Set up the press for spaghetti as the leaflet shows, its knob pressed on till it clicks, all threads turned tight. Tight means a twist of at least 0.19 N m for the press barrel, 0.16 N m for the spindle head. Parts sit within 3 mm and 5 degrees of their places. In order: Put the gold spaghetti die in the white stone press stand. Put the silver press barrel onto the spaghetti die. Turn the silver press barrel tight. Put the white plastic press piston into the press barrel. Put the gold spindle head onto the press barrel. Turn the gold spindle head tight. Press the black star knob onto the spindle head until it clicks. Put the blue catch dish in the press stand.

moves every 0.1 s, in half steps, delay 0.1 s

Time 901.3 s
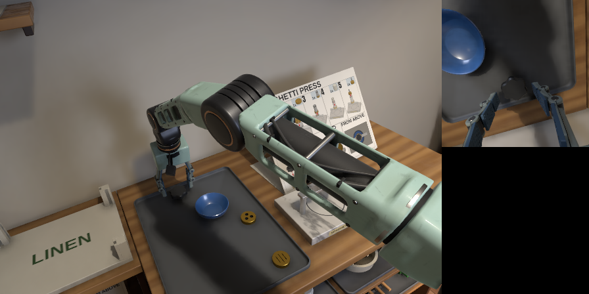C533 R453659436492598519407500463073e503555355

R500510500
hold
hold
R500498500500498500473
hold
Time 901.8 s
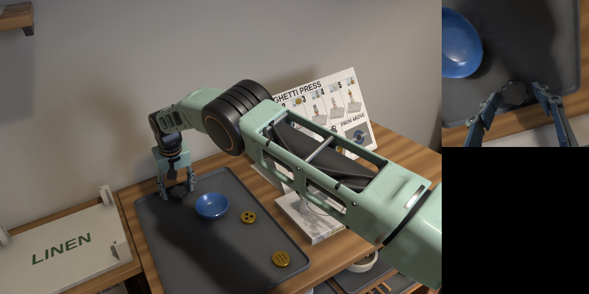C533 R453660436492598519407500463073e503556355

hold
hold
hold
hold
hold
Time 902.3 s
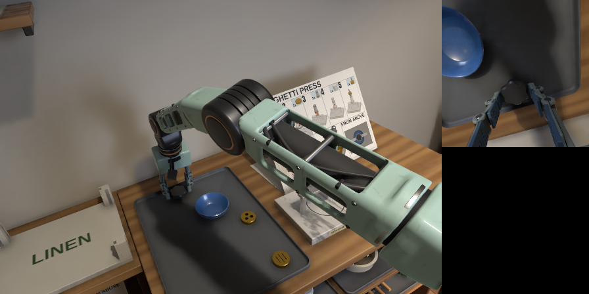C533 R453660436492598519407500462056e503556355

hold
R500482500500502500500
R504462500
R528446499500504500500
R554442499500508500500
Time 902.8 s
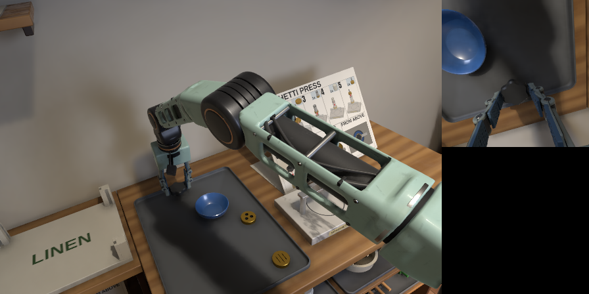C533 R454655436492598520407500463056e503553354

R576440498498510500500
R590440497498512500500
R596440495498512500500
R594442497498512498500
R594442497498512498500
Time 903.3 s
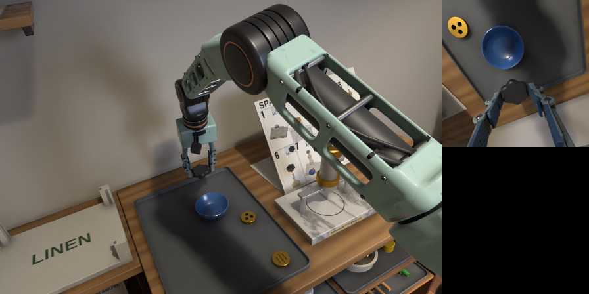C533 R476639435493598520404499473056e512530351

R596444497498512498500
R596444497498512498500
R594444497498512498500
R595442493498512500500
R597442491500512500500
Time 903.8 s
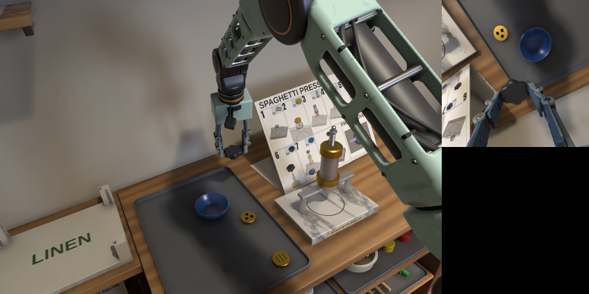C533 R504622434496598520401499485056e527511345

R595442489500512498500e536458470
R593442485498512498500e534460470
R591444481498512498500e538460468
R591444477500512500500e538462464
R590444471500512500500e538462458
